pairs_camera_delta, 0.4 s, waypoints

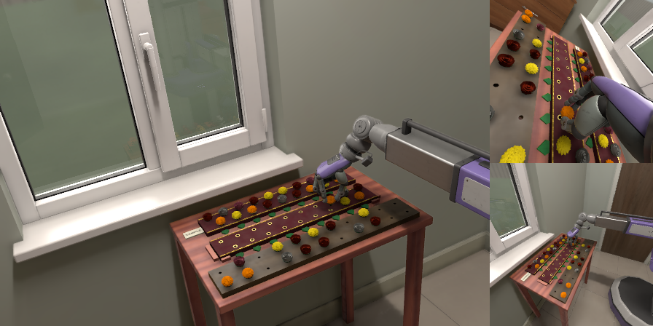R 249 100 1372, 12 88 45, -99 6 13, 20, tips 16 28 122, 24 63 123, 6 64 123, -8 28 64, -17 31 56. Camera 804, -12 -88 -46

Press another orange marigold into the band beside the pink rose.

position x=+1 y=+10 z=+9 rotation rx=+0.4 ry=+0.4 rz=+0.1 grip=-15 thumb thumb_x=+1 thumb_y=+12 thumb_z=-3 index index_x=-1 index_y=-6 index_z=-1 middle middle_x=+0 middle_y=-6 middle_z=-2 ring ring_x=+0 ring_y=+0 ring_z=-1 little little_x=+0 little_y=+0 little_z=+0
